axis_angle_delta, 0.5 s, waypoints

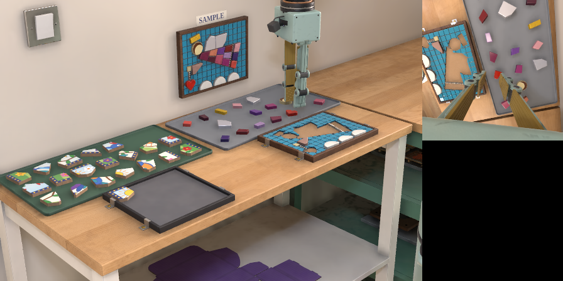R 663 -108 67, -1 2 -100, 94 -34 -2, 43. Camera -598 1236 723, 71 -58 -39, -64 -76 -2

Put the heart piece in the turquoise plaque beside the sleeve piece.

position: 1.6 -1.3 -1.7; rotation: -0.35 -0.26 -0.90 2.7
